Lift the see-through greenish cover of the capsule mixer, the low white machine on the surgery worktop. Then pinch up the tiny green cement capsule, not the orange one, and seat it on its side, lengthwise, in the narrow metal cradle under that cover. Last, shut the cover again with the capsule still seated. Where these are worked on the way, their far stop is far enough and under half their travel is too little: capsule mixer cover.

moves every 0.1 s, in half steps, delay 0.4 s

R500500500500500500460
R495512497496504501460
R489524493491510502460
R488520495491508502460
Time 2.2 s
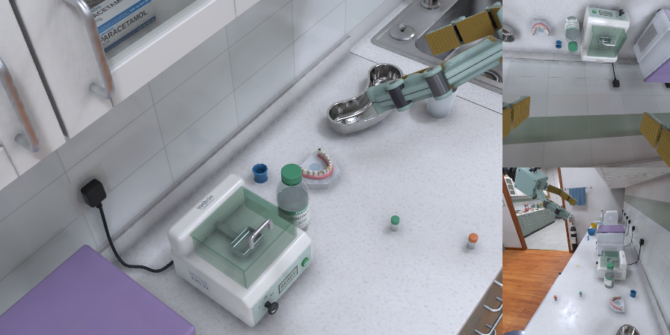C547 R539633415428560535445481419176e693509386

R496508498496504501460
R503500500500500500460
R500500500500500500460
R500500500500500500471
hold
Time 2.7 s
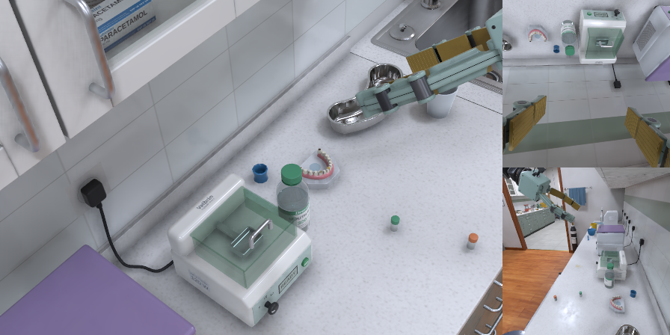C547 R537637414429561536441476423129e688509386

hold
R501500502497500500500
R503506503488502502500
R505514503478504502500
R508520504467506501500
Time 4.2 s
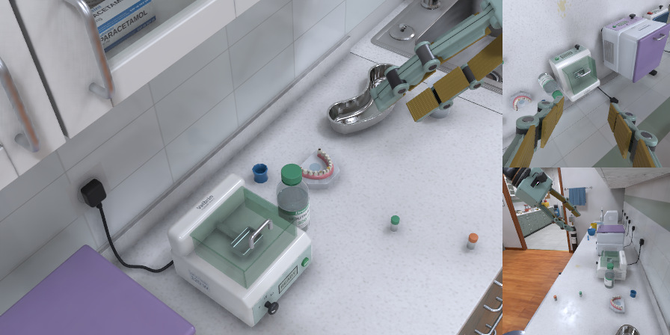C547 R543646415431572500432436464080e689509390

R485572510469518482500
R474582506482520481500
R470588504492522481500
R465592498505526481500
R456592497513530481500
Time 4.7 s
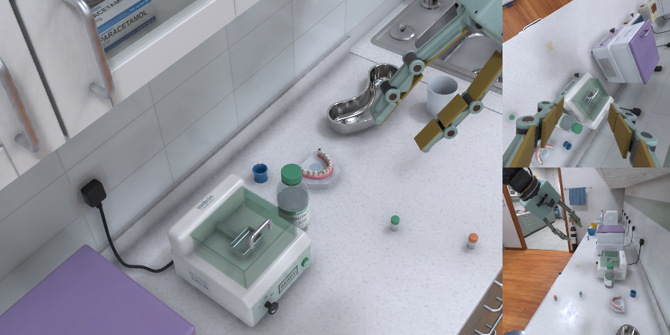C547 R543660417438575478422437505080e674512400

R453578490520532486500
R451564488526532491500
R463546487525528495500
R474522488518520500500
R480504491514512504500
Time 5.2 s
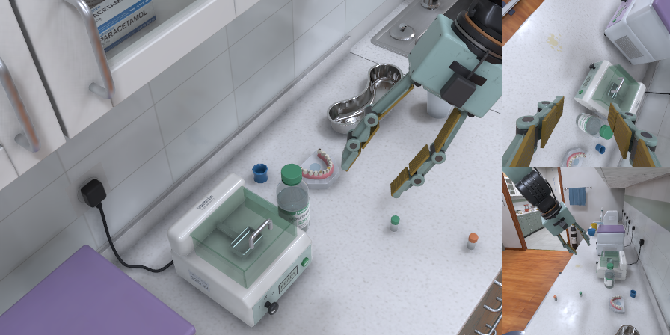C547 R533685418448585489416452526080e649519405

R480500491512510505500
R477504491511510507500
R481506490509510505500
R481506490508510504500
R481508490508510504500
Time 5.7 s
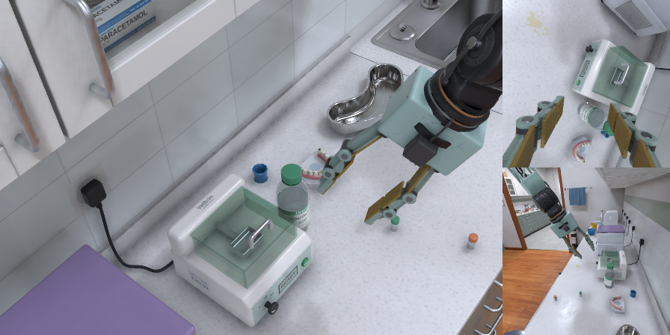C547 R525694415451586513421449534080e634524396

R473512481514514507500
R459516464518520516500
R449520448522524521500
R450530443519524523500
R457540442515520524500
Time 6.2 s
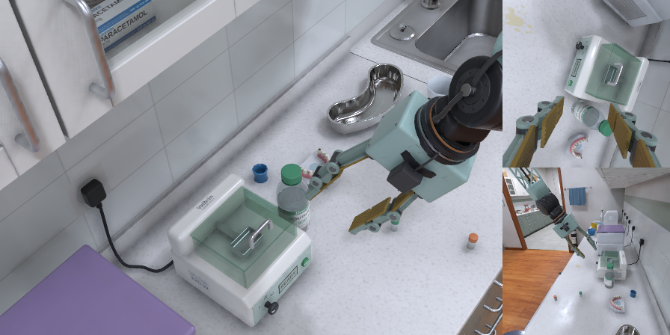C547 R519696412449582525427443538080e628527390

R470540457511514519500
R483530470506508513500
R493516485501504507500
hold
hold
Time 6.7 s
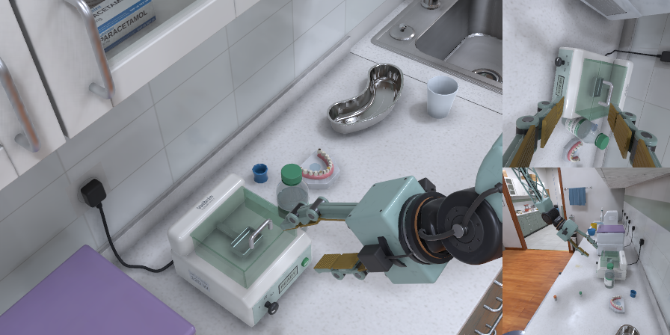C547 R507705398444568547447426542080e609540370

hold
R488514510
R477526519
R471534524
R475530523
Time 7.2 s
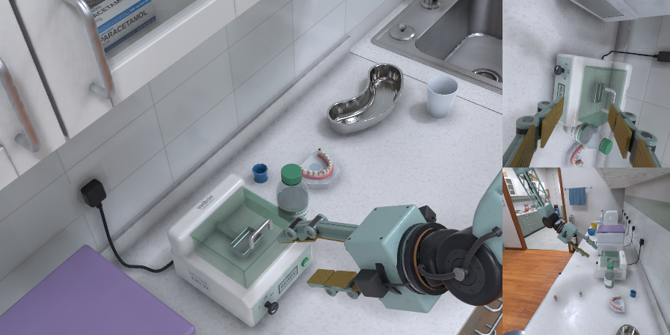C547 R506708396442564550451423542080e602546364

R474530522
R474526522
R480504519
R483478514
R485456513
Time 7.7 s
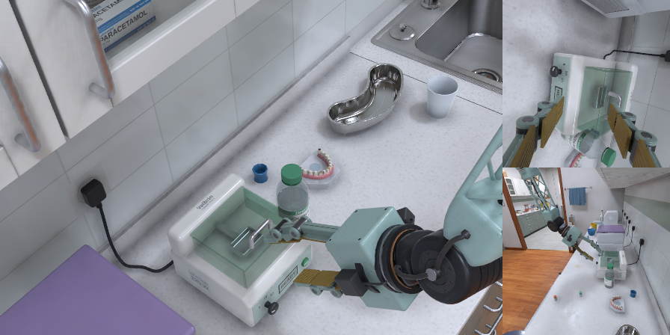C547 R499715401442565550451424542080e595551367

R480448517
R477442519501498502500
R477436519
R477434519503500503500
R477436522504500505500
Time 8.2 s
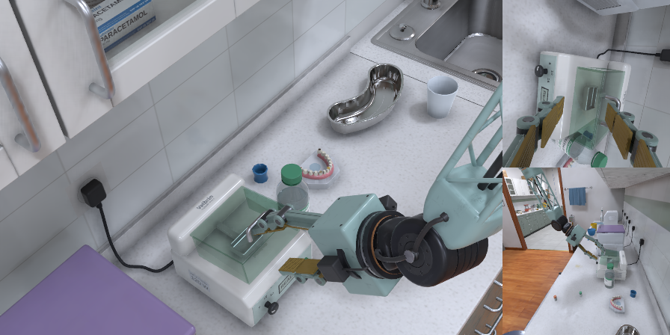C547 R494711406442564550451423542079e594551370

R475436523504500505500
R471434524504500505500
R466436528505500506500
R462444532505500506500
R463452534504500505500
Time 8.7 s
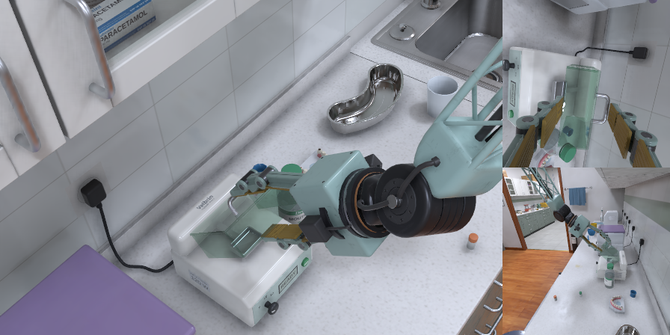C547 R488694411441563551452422541080e603544375

R465462529504500505500
R470474523
R478482518
R489488512503500503500
R497496503
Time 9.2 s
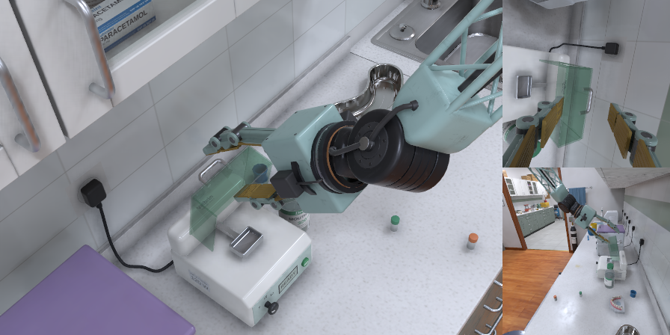C547 R478678419439559552455419538080e608540380

hold
hold
R515494487
R535488476498498501462
R560492479493496495500
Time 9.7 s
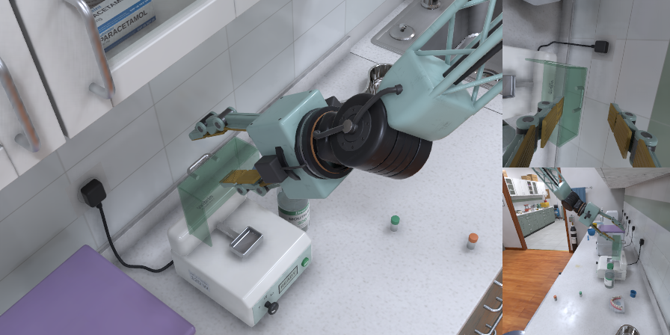C547 R474675423438558553456418537080e607540382

R577510493487494487500
R586524512477492482500
R590534530473490481500
R589542538471490480500
R590544537469490482500
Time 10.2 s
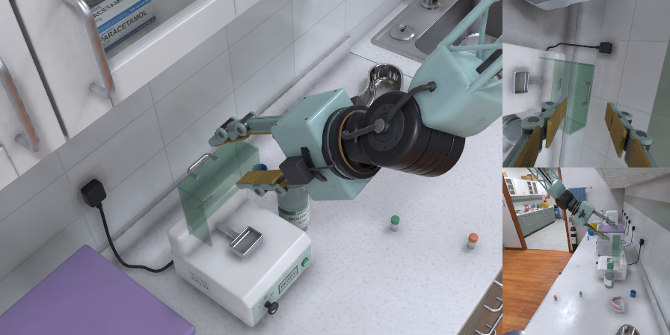C547 R483674419438560550454420539062e613536381

R592542538467492483500
R589544538469494487500
R578542531471494490500
R569544526475496492500
R567544525478498495500
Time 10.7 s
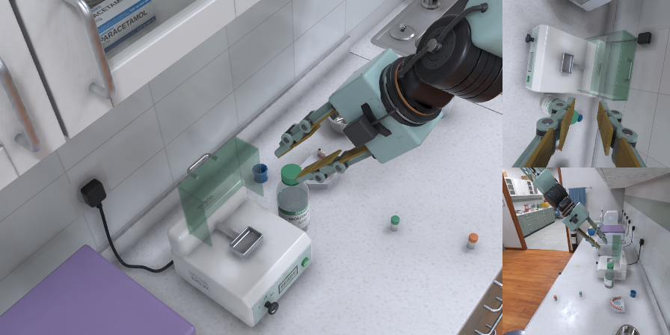C547 R508683427444578528439438551042e629527393

R576548525475500498500
R584548532469502500500
R588550534467502501500
R585548531467504501500
R583546527469506503500
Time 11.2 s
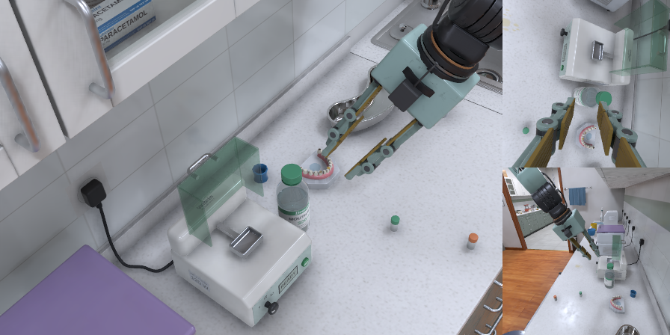C547 R527692435448585507434455561042e637524406

R580546527470508504500
R574552527468510506500
R565562522464512507500
R554572518464512507500
R533576509468508506500
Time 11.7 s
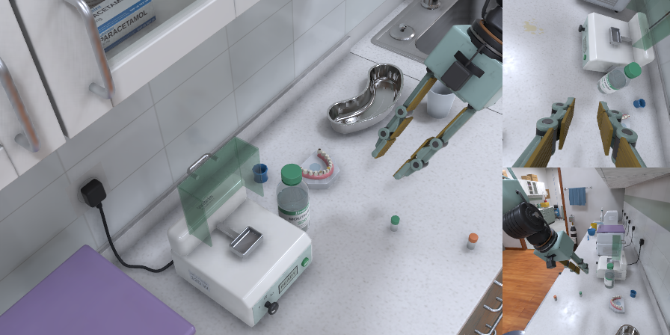C547 R550704443444581485439472574042e639527426

R513576503473506505500
R500564497478502502500
R495546494486500502500
R495524497
R497508500499500498500
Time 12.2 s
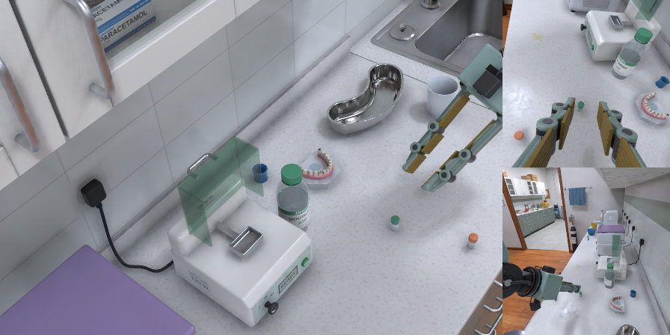C547 R564721448436569468449492586042e633544458

hold
hold
R492516494497500503500
R485532489495500507500
R478544489495500509500
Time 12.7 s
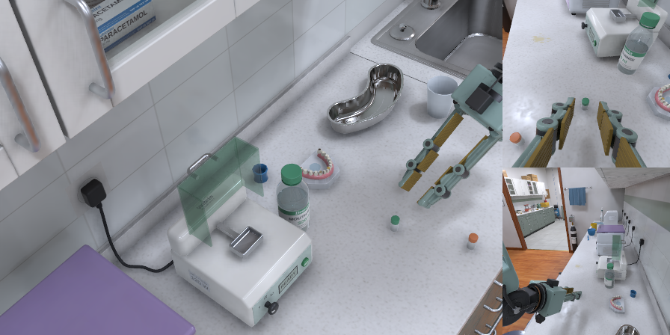C547 R563730447435565462449500586042e625557472

R479542487493500511500
R480536488495500509500
R483528488498500507500
R487516490
R488514492
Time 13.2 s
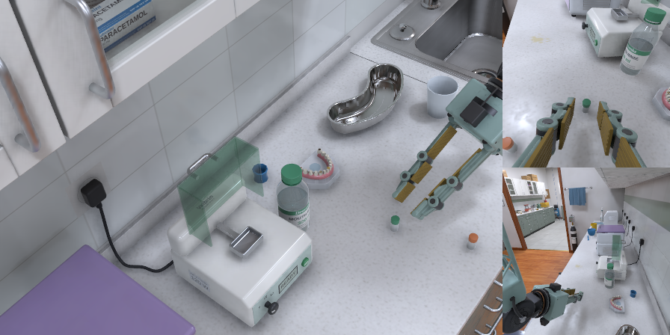C547 R559737445432561459449500586042e619565477

R493508495
hold
hold
R500500500500500500471
hold
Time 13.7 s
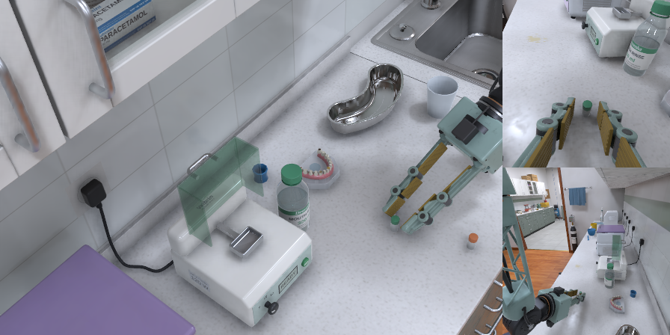C547 R555743442430558458449500586042e611576481

hold
hold
hold
hold
hold
hold
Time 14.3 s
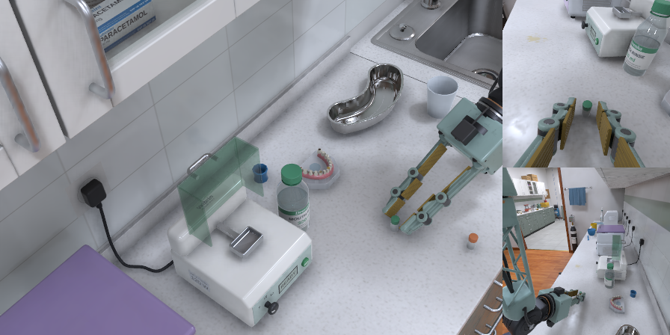C547 R555743442430558458449500586033e611576481

R501478502500500500494
R505454503502500499500
R511436504506500495500
R511430507509500490500
R504430502514498488500
R492436494523496486500
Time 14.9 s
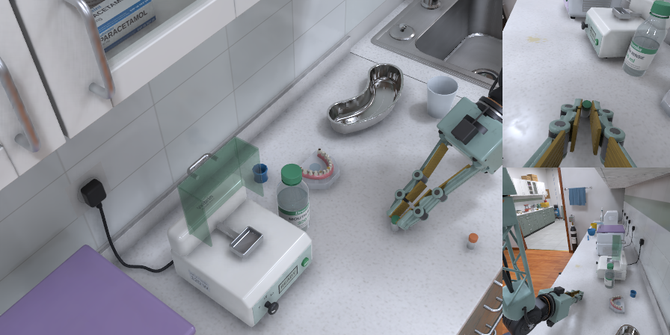C547 R555741442430557458449500586016e612575480

R480444488528496487500
R470452483531496487500
R458464478534496487500
R450474471535496486500
R446476469535496489500
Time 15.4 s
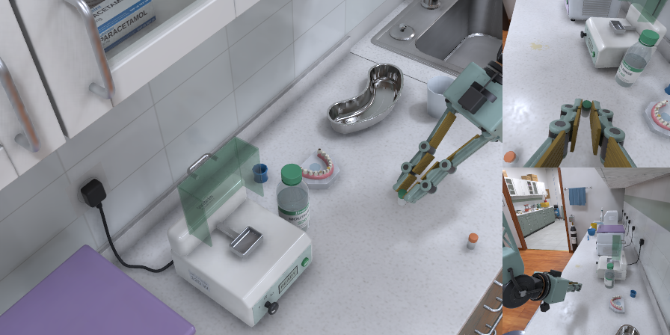C547 R556723443435567465448494585016e624550461

R442480468532498489500
R439482467532498489500
R438484466529500489500
R434482464528502487500
R425480463527502485500
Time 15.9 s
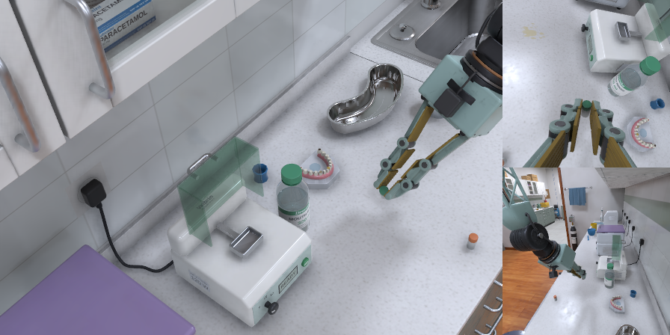C547 R545714437445582484442476578016e627534430

R420478460526506484500
R411472459522508482500
R404470460517512480500
R404482460513514479500
R399494467510514481500
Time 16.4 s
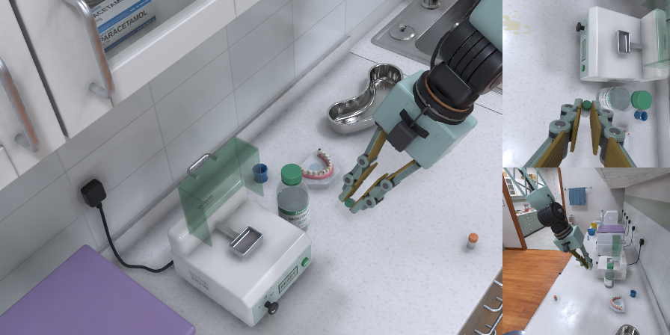C547 R527710427456590507438464569016e622532407

R401504475506512485500
R406518487504510489500
R414526496505506493500
R433530501506502498500
R457524505
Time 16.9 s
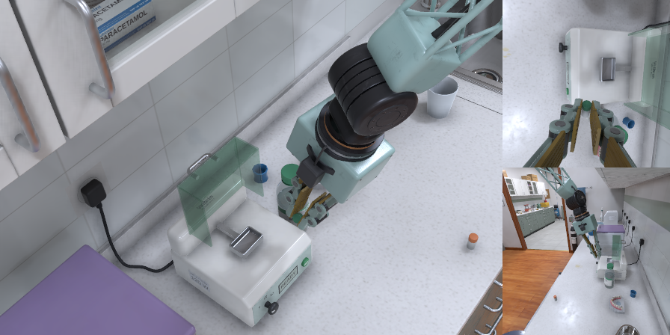C547 R503704415478595524438468572016e605541391

R477514506504500505500
hold
hold
hold
hold
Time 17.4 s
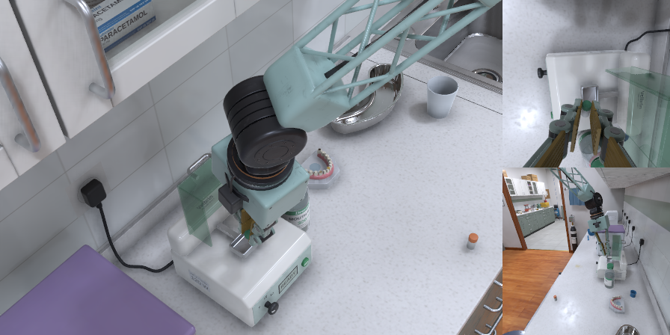C547 R483710413489595527439471574016e587558388

hold
R500508503
R497518505
R495524507
R497522505
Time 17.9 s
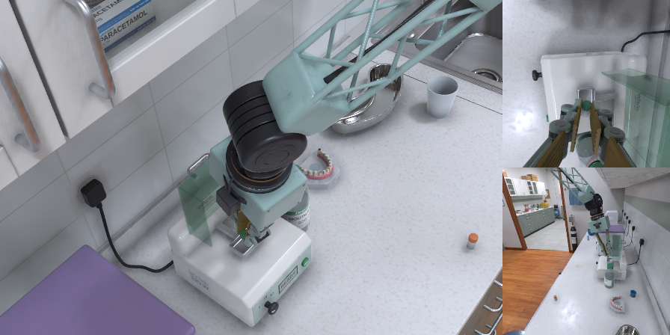C547 R482710414487595528440470574016e587558388

R497518505
R497516505500500500511
R498510504
hold
hold
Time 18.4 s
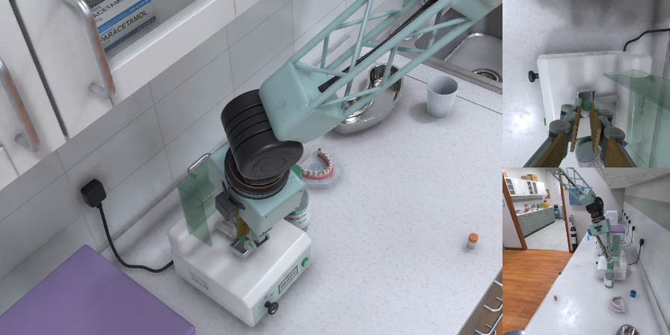C547 R482715415487595528440470574016e584560389

hold
hold
hold
hold
R502482493
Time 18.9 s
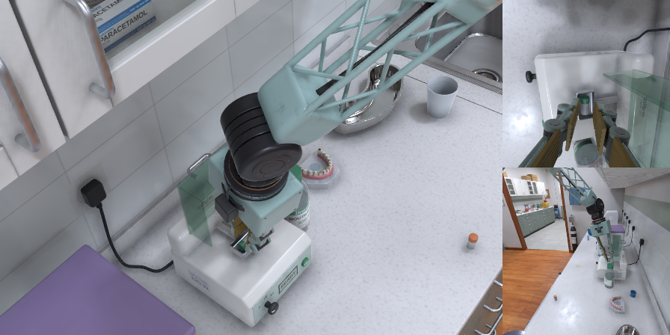C547 R481717416487595528440470574027e583562389

R507460486501498502500
R512438483507496505500
R514430483514496507500
R517420483521492513500
R522408482527488519500
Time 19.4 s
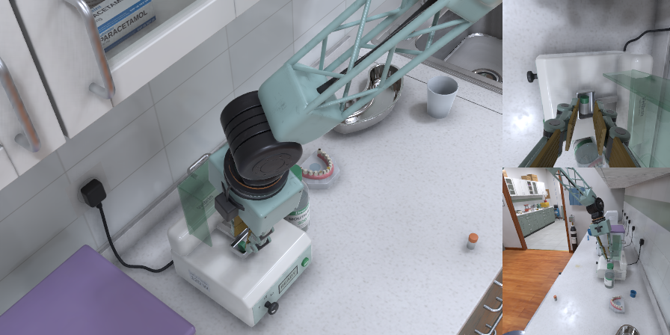C547 R481714415487595528440470574027e584561389

R526404484526486525500
R521408488523484528500
R508410501520484527500
R492412515515486527500
R465434537511490522500
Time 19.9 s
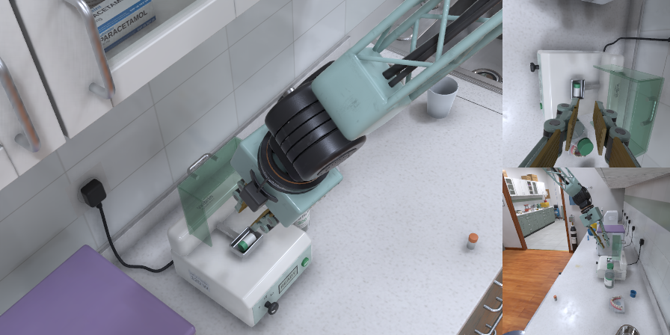C547 R486692410471586541440450562027e599546381

R443458553508494516500
R426482564506496511500
R423494567506498508500
R432508559506500508500
R443526547505500506500
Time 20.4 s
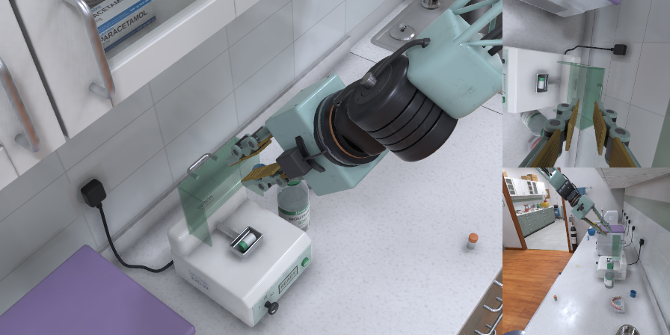C547 R484670414446570547447429546027e618533380

R464532532505498506500
R481534518
R491524508
hold
hold
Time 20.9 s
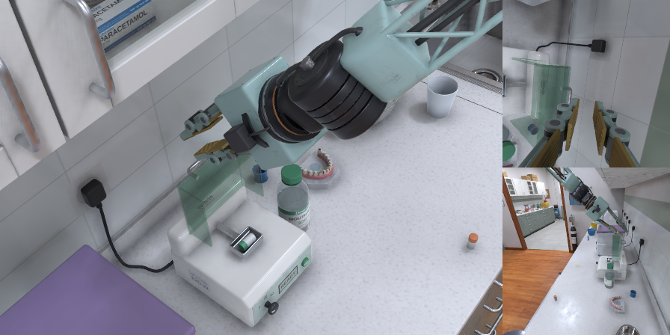C547 R466672429443566549450425543027e606541387

R512506490
R526510478
R538512468
R543516464
R548524460503502500500
